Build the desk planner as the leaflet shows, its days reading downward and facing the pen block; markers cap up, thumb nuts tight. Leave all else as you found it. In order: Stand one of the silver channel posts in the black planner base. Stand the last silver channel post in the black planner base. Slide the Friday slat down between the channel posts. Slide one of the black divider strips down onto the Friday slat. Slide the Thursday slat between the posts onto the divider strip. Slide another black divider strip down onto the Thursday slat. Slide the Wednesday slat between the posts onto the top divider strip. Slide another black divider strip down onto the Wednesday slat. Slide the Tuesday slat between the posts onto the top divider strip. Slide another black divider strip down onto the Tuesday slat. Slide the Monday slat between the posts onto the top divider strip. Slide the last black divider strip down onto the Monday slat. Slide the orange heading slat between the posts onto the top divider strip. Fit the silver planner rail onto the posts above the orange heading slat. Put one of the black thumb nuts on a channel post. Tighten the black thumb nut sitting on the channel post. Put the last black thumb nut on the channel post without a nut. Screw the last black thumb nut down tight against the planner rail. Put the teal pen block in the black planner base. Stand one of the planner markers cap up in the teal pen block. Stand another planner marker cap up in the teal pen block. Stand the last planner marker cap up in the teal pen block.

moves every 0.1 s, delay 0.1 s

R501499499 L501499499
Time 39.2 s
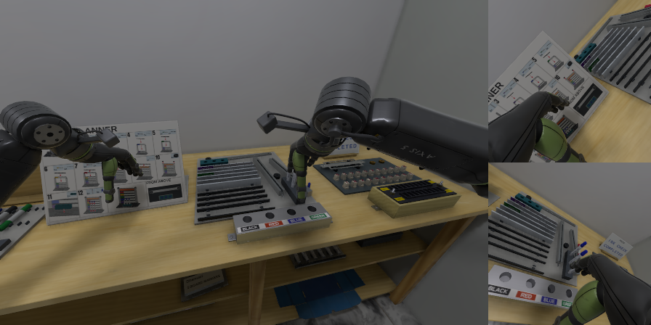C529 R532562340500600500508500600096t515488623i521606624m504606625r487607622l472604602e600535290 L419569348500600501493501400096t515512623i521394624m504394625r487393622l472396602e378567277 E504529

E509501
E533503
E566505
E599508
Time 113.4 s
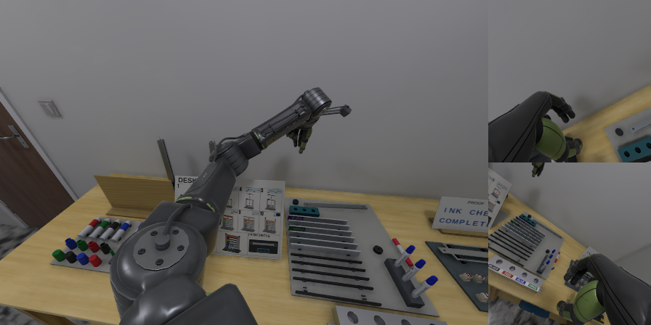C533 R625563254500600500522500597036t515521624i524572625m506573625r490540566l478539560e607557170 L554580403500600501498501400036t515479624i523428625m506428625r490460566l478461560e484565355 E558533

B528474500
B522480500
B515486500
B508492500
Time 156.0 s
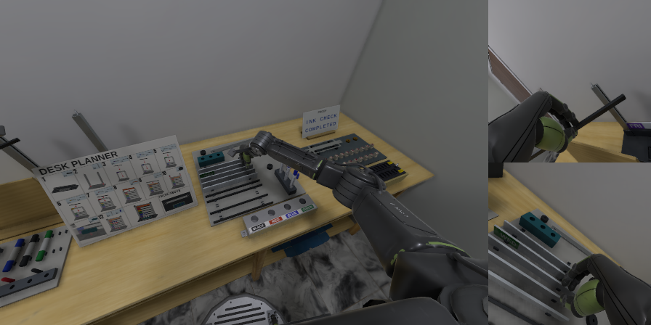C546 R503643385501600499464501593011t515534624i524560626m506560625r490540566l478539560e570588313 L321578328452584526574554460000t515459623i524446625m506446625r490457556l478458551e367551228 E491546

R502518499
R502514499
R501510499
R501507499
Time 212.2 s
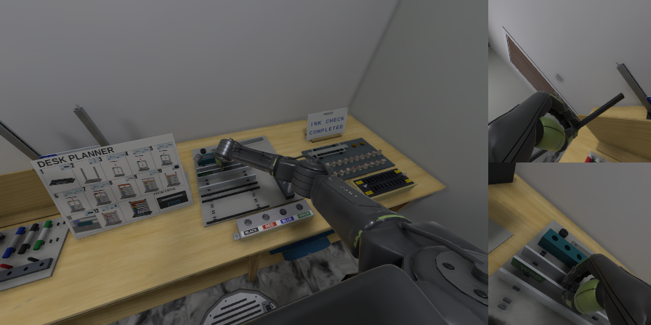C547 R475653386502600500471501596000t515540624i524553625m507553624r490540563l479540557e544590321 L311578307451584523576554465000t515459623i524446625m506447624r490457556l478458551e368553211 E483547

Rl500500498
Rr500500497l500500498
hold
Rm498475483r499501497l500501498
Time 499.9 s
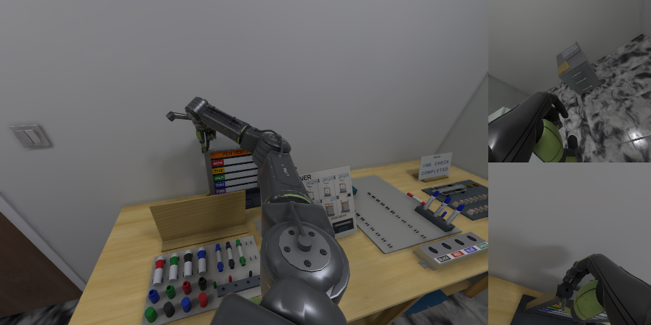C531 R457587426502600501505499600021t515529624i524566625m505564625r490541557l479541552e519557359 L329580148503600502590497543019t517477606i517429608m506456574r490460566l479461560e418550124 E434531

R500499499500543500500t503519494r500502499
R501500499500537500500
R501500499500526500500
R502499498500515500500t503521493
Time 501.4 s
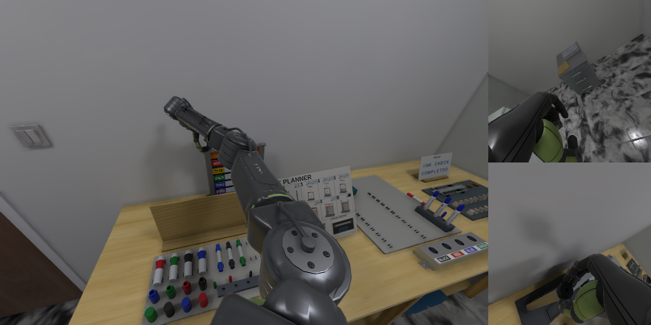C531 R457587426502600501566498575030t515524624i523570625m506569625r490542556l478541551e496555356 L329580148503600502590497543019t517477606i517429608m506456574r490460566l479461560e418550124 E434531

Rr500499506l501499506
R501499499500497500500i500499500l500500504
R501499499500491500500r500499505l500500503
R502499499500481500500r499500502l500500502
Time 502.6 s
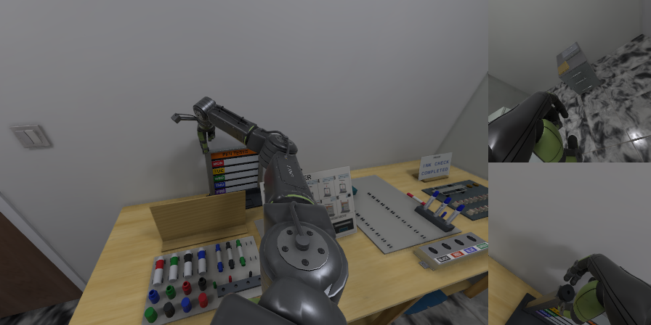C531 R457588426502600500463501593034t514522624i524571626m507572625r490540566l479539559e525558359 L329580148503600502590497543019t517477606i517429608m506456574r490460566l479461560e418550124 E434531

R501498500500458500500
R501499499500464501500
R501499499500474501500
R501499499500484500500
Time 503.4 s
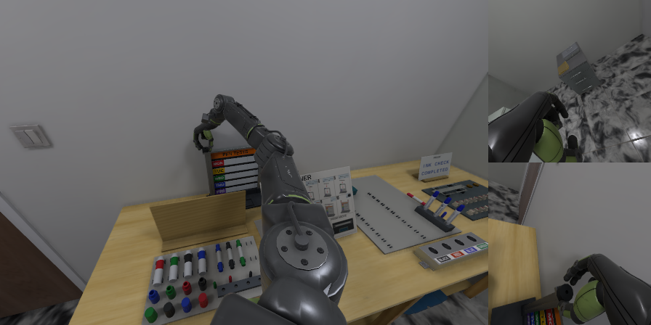C531 R457588426501600500409501542034t514522624i524571626m506572625r490540566l479539559e521558359 L329580148503600502590497543019t517477606i517429608m506456574r490460566l479461560e418550124 E434531

Rt501505500i500495500m500495500
hold
Rt500505500i500494500m500495500
Rt500502500i500498500m500498500
Rt501510497i499495498m500496498r500500499l500500499
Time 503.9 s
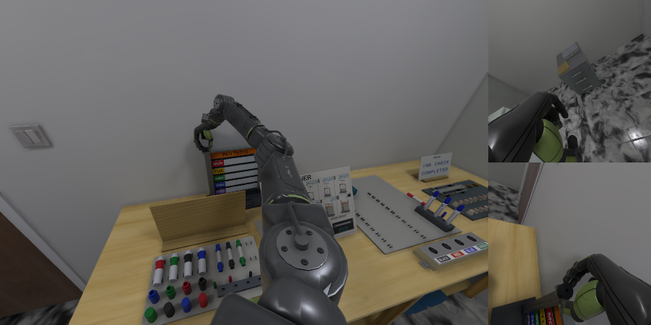C531 R457588426502600500409501542026t515526625i524566626m506566625r490540566l479539559e521558359 L329580148503600502590497543019t517477606i517429608m506456574r490460566l479461560e418550124 E434531

Rt502520494i499491497m499492497r500500497l500500497
Rt503527490i498487495m499489495
R501498499500506500500t502523492i498488496m499490496r500500497l501501497
R501498499500514500500t502520494i498488497m500491497r500500497l501501498
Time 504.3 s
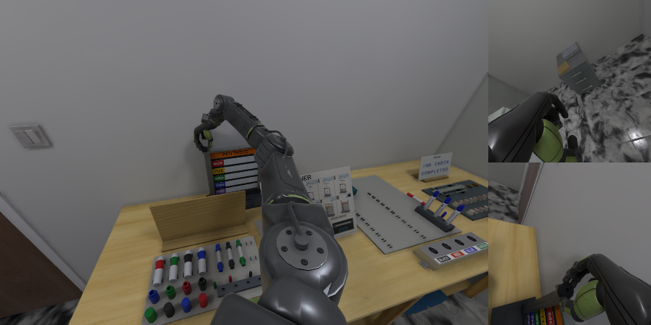C531 R457588426502600500410501543021t515529624i524566625m506565624r490540563l479539557e521558359 L329580148503600502590497543019t517477606i517429608m506456574r490460566l479461560e418550124 E434531

R501498499501525500500i499488497l501501498
R501498499501535500500r500500497l500500498e514498499
R501498498500541500500 Le497503502
R500499499500544501500t504520494i498489497r500500497l500500498
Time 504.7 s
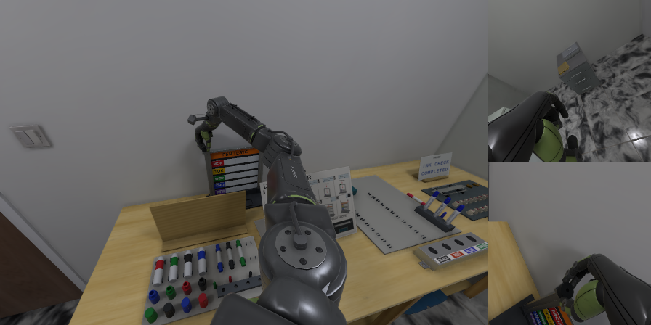C531 R457588426502600501435501576021t514528624i524565625m506565625r491540560l479540554e526559359 L329580148502600502590497543019t517477606i517429608m506456574r490460566l479461560e418551124 E434531

R499499499500545501500t504521493l500501498
R499498499500545500500t504523492i498489496m500490496r499501498e475497502
R500499500500545500500i498488496l500501499
R501499500500545500500t504522493m500491496l500501499
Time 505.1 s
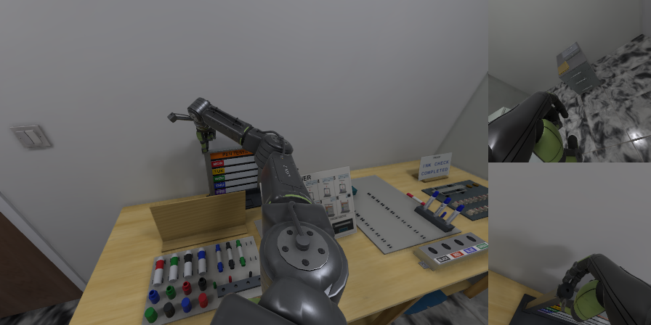C531 R457588426502600500496500600021t514529624i524565625m506565625r490541557l479541552e521558359 L329581148502600502590497543019t517477606i517429608m506456574r490460566l479461560e417552124 E434531

R501499499500544500500r500501499
R501499498500541500500
R501499498500532500500
R501499498500521500500t505521493i498489497r500502499
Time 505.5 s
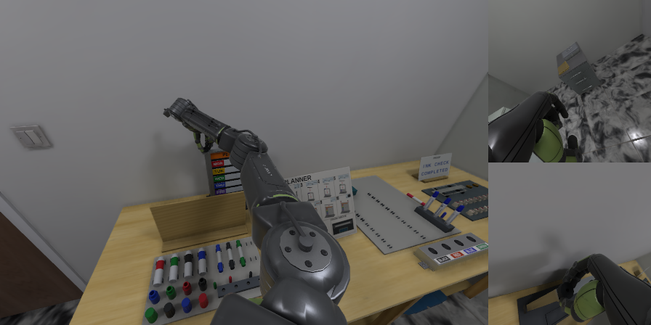C531 R457588426501600501555499583021t514528624i524565625m507565625r490542556l478542551e503557358 L329581148503600502590497543019t517477606i517429608m506456574r490460566l479461560e418552124 E434531

R502499498500511500500t505519494i498490497m499492497
Rt504515496i498492498m499494498
hold
R501499499
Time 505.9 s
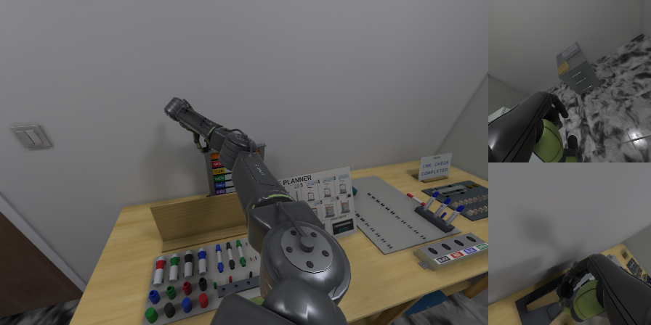C531 R457588426501600501566498575022t515528624i524566625m506565625r490543556l478542551e496556356 L330581148503600502590497543019t517477606i517429608m506456574r490460566l479461560e418552124 E434531

hold
Rt502512497i499493498m500495499
Rt501505499i500497499m500498499
Rt500499500i500501500m500501500
Rt500497500i500503500m500503500
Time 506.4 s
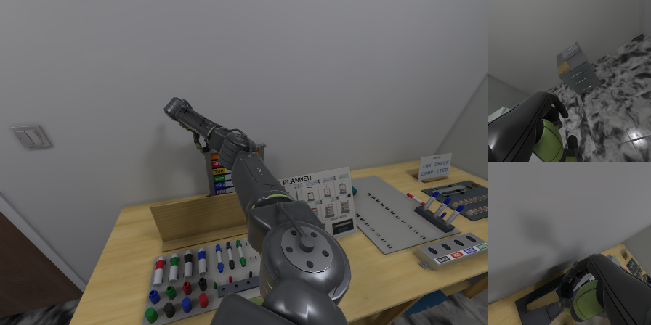C531 R457588426501600501566498575023t515527624i524566625m506565625r490543556l478542551e496556356 L329581148503600502590497543019t517477606i517429608m506456574r490460566l479461560e418552124 E434531

Rt500495500i500505500m500505500
hold
hold
Rr500499502l500499501
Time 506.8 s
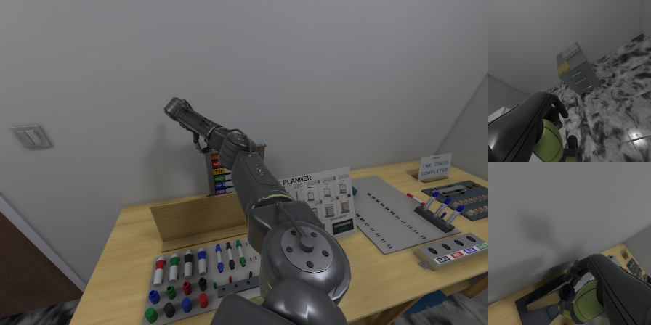C531 R457588426501600501566499575033t515523624i524571625m506570625r490543556l478542551e496556356 L329581148503600502590497543019t517477606i517429608m506456574r490460566l479461560e418552124 E434531

R501499499500499500500r500498506l501498505
R501499499500494500500m500501500r500498504l500499504
R502499499500487500500r500497504l500499503
R502499500500475500500r500498504l501498503e529503506
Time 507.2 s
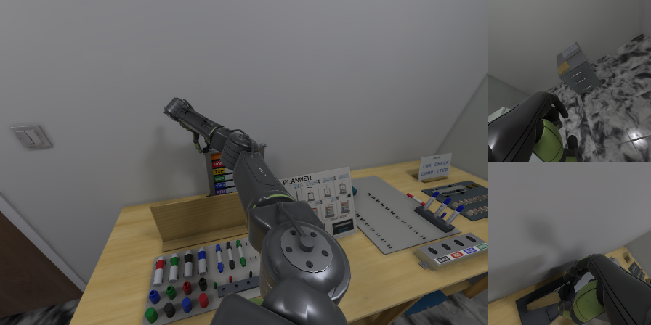C531 R457588426502600501561498579034t515522624i524571625m506571625r490541560l478540555e497556356 L330581148503600502590497543019t517477606i517429608m506456574r490460566l479461560e418552124 E434531

R501499500499464500500
R502498499499459500500l501499502
R502498499500457500500r500500502l500500501
R501499499500456500500
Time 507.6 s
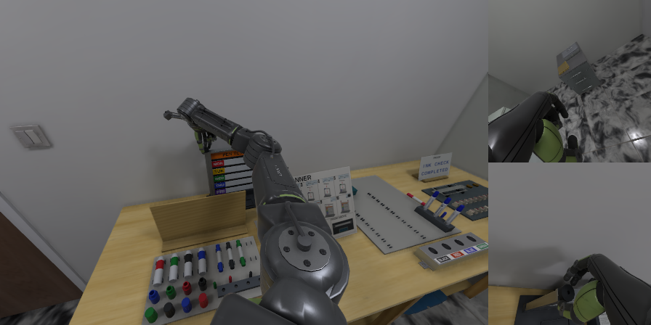C531 R457588426502600500512499599034t515522624i524571625m506571625r490539564l479538558e513558359 L329580148502600502590497543019t517477606i517429608m506456574r490460566l479461560e418551124 E434531

R500499499499456501500r500501501l500501501
R500498499499456501500r500501501
R501498499500456500500l500501501
R502498500500457500500l500500501
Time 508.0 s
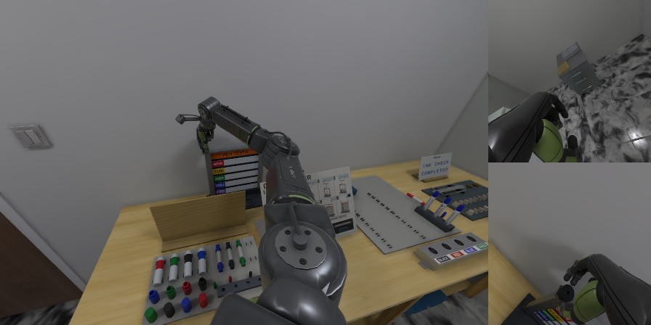C531 R457588425502600500448501586034t515522624i524571625m506571625r490540566l479539559e525559359 L329580148503600502590497543019t517477606i517429608m506456574r490460566l479461560e417551124 E434531

R501498500500460501500e492496501 Le500500501
R500499499500469501500
R501498499500480500500
R501498499500490500500
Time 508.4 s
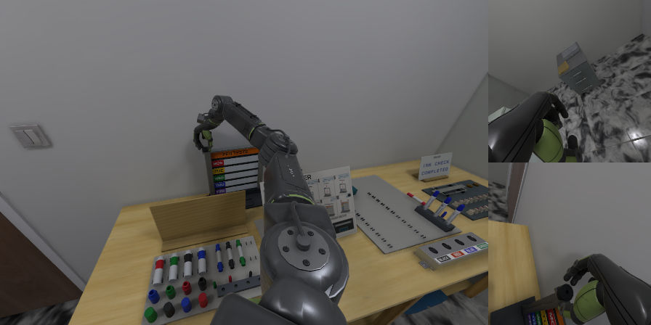C531 R457588426502600500413501548034t515522624i524571625m506571625r490540566l479539560e524557359 L329580148503600502590497543019t517477606i517429608m506456574r490460566l479461560e417551124 E434531

R501499499
hold
hold
Rt500505500i500495500m501496500
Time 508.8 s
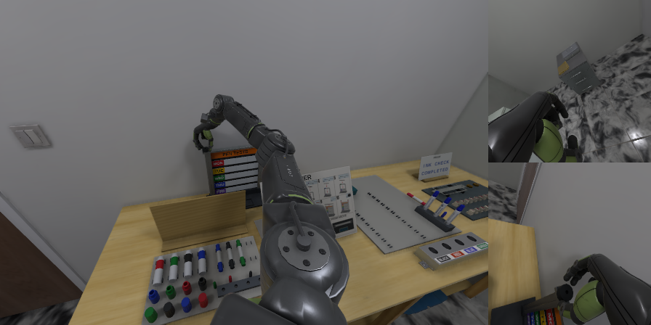C531 R457588426502600500410501543034t515522624i524571625m506571625r490540566l479539560e522557359 L329580148503600502590497543019t517477606i517429608m506456574r490460566l479461560e418551124 E434531

hold
Rt500505500i500495500m500496500
Rt500504500i500496500m500496500
Rt500504499i499497499m500499500
Rt502516496i498492498m500494498r500500498l500501498
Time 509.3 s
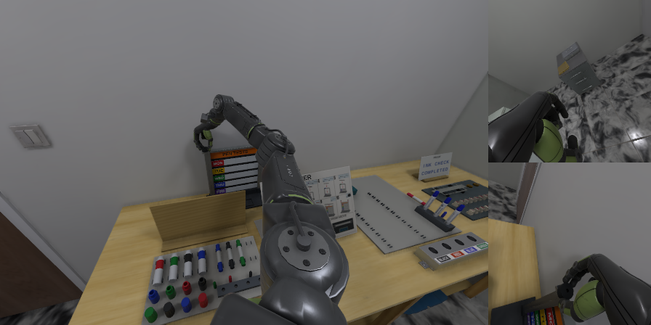C531 R457588426502600500410501544025t515526625i524566626m506566625r490540566l479539560e522557359 L329580148503600502590497543019t517477606i517429608m506456574r490460566l479461560e418551124 E434531

Rt503527491i498487496m499490496r500500497l501500497
Rt504530489i498485495m499487495l501500497
Rt504530488i498483494m499486494r500500497l501501497
R501498499500506500500r500500497l501500498
R501498499500514500500t504528489r500500497l500500498
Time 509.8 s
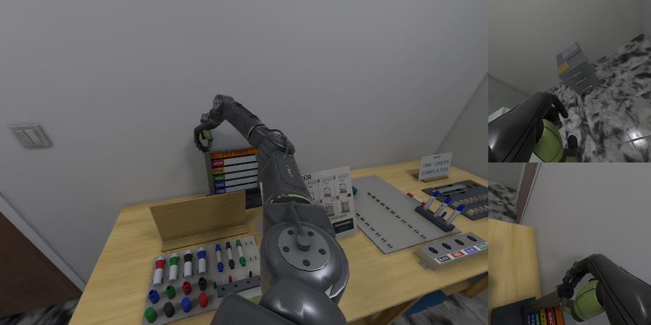C531 R457588426502600500411501545021t514529624i524565625m506565625r490540562l479540556e522557359 L329580148503600502590497543019t517477606i517429608m506456574r490460566l479461560e417551124 E434531

R501498499500525500500t504527490i497484495m500487495r500500497l500500498
R501499499500535500500t503525491i497485495m500488495l500500498
R500499499501541500500t503523492i498486496m500489496r500501497l500501498
R500499499501543500500t503522492i498487496m500490496l500501498
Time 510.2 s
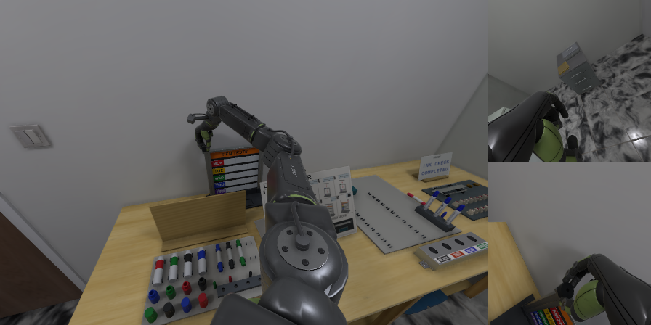C531 R457588426502600500437501577022t514529624i524565625m506565625r491540559l479540553e526558359 L329580148502600502590497543019t517477606i517429608m506456574r490460566l479461560e417551124 E434531

R500499499500544501500t503521493
R499499499500544501500t503520494i498488497m500491497r499501499l500501499
R500499499500544500500
R501499499500544500500t503520494r499501499e460494499 Le499499501
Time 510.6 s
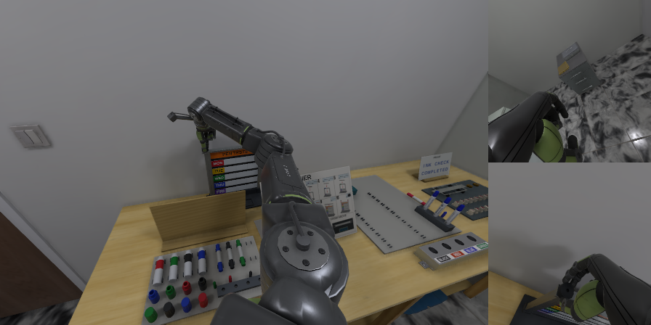C531 R457588426501600500497500600022t514528624i525565626m506565625r490541557l478541551e521558359 L329580148503600502590497543019t517477606i517429608m506456574r490460566l479461560e417551124 E434531

R501499499500543500500t503519494i498489497r500501499
R501499499500541500500t503518495i498490497m500492497
R500500499500532500500t504517495i498491497m500493497r500501499
R501499499500521499500
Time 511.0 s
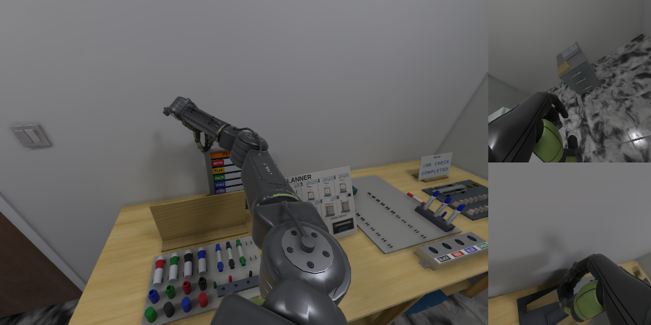C531 R457587426501600501556499583022t514528624i525565626m507565625r490542556l478541551e504556358 L329580148502600502590497543019t517477606i517429608m506456574r490460566l479461560e418551124 E434531

R502499498499510499500
Rt503520494i498489497m499492497
R501499499t503522493i497488496m499491497
Ri497487496m499490496
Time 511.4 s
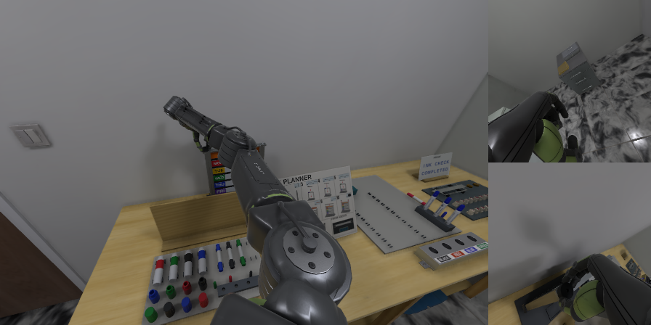C531 R457587426502600500566498575022t515528624i525565626m506565625r490543556l478541551e496554356 L330580148503600502590497543019t517477606i517429608m506456574r490460566l479461560e418551124 E434531

Rt503523493
Rt503518494i499490497m500492497
Rt501507498i500496499m500497499
Rt500499500i500501500m500501500
Rt500497500i500503500m500503500
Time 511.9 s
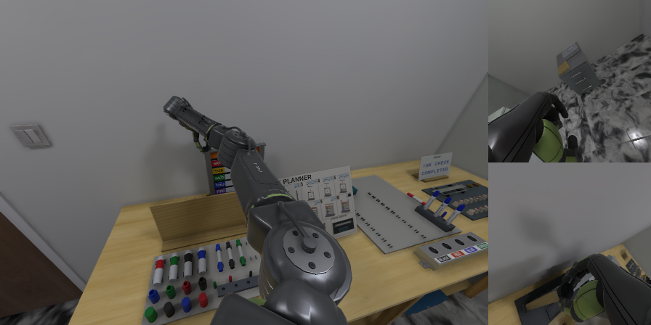C531 R457587426502600500566498575023t515527624i524566626m506565625r490543556l478541551e495554356 L329580148503600502590497543019t517477606i517429608m506456574r490460566l479461560e418551124 E434531

Rt500496500i500505500m500505500
Rt500496500
Rm500502500r500499501l500499501
Rm500501500r500497503l501498503
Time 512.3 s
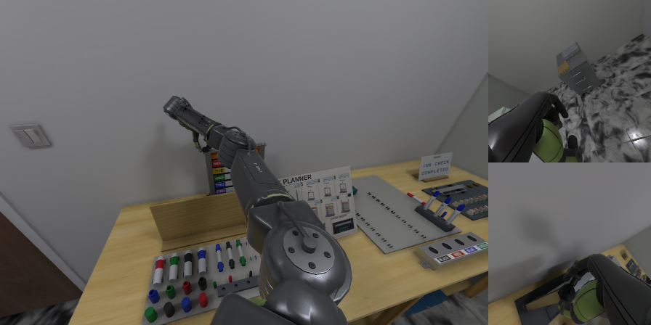C531 R457587426502600500566499575032t515523624i524571626m506570625r490543556l478541551e495554356 L329580148503600502590497543019t517477606i517429608m506456574r490460566l479461560e418551124 E434531

Rr500498506l500498505
R502499499500493501500l500499503
R501499499500484501500r500500503l500500502
R502499500500470500500r500500502l501500502
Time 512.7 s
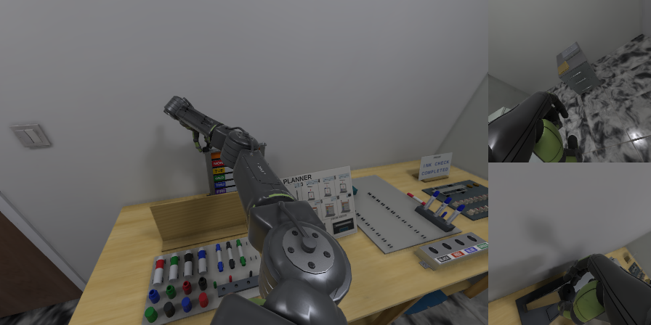C531 R457587426502600500560499580034t515522624i524571626m506571625r490540562l478539555e498555356 L330580148503600502590497543019t517477606i517429608m506456574r490460566l479461560e418551124 E434531

R502499500500457500500r500500502
R502499499499451500500r500500502e548504504
R501498498499448500500r500500502l500500502
R500498499500448501500r500500502
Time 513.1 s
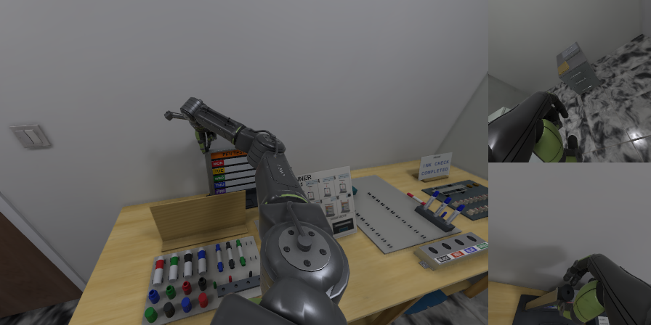C531 R457588426502600500501500600034t515522624i524571626m506571625r490540564l479539557e515558359 L329580148502600502590497543019t517477606i517429608m506456574r490460566l479461560e418551124 E434531

R500499499500449501500r500500502l500500502
R501498499500451500500
R501498500500454500500
R501499500499462501500
